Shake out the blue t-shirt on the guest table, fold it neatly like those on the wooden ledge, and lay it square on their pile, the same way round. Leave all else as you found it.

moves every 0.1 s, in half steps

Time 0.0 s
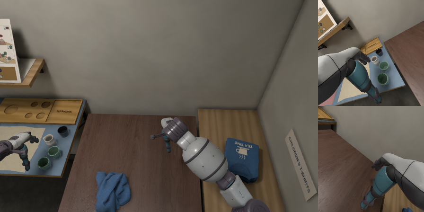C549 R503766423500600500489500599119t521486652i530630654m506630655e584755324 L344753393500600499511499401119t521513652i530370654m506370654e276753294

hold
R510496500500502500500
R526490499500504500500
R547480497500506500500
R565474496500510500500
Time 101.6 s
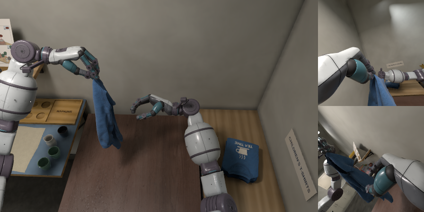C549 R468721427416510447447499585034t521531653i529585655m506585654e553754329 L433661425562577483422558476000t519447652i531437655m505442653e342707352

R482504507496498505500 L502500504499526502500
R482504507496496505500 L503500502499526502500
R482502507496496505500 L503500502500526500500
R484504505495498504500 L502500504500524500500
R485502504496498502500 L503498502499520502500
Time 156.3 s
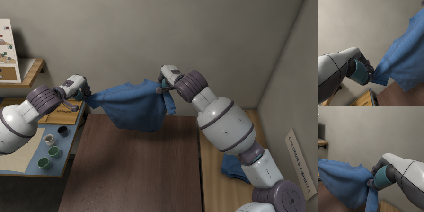C549 R498684430471593524489472595000t522548654i531565656m505558653e587696320 L414698434509593535477536410000t520453654i531437655m506438654e314707337

hold
hold
hold
R501498496 L500498497
R501500498 L500500500
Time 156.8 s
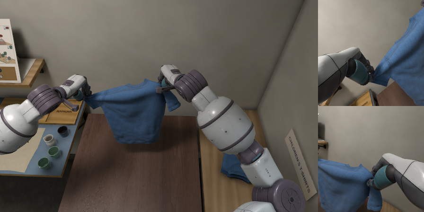C549 R498684430471593524489472595000t522548654i531565656m505558653e587696320 L414698434509593535477536410000t520453654i531437655m506438654e314707337

R500498497 L500498497
R501494496
hold
hold
L500500500
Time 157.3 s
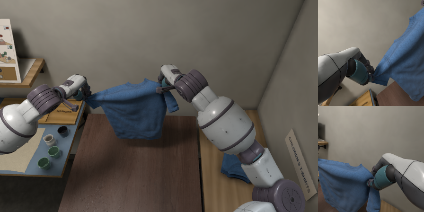C549 R498683429471593524489472595000t522548654i531565656m505558653e588696320 L414697433509593535477536409000t520453654i531437655m506438654e314707337

hold
hold
hold
hold
hold
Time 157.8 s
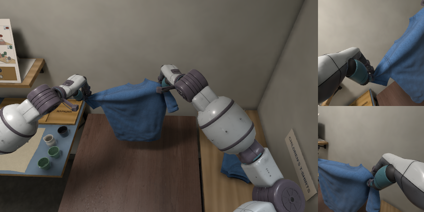C549 R498684429471593524489472595000t522548654i531565656m505558653e588696320 L414698433509593535477536409000t520453654i531437655m506438654e314707337

hold
hold
hold
hold
hold
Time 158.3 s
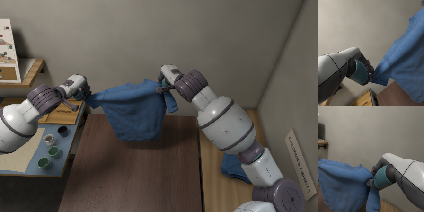C549 R498684429471593524489472595000t522548654i531565656m505558653e588696320 L414698434509593535477536409000t520453654i531437655m506438654e314707337

hold
hold
hold
hold
R500502490 L500500490
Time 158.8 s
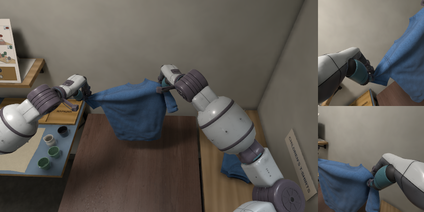C549 R498684429471593524489472595000t522548654i531565656m505558653e588696320 L414698434509593535477536409000t520453654i531437655m506438654e314707337

R501506478500496500500 L498502479499502502500
R501508466500492500500 L498502466499504502500
R500508456500490500500 L498502456500506500500
R498510452500490500500 L498502452500506500500
R500512450498490499500 L497504450500506500500e474500478
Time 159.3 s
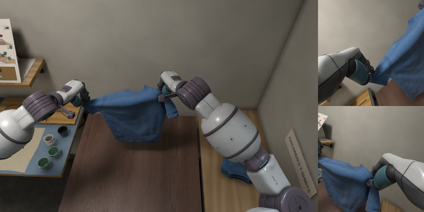C549 R497686420470593522484472595000t522548654i531565656m505558653e592696313 L414698425510593535474536410000t520453654i531437655m506438654e310708334

R500512453497490500500 L496502452499506502500
R502512454497490500500 L498502452497506500500
R500512453499490502500 L498502452497506500500
R502512454500488500500 L498504452498506499500
R501512451498488499500 L497504453500506500500
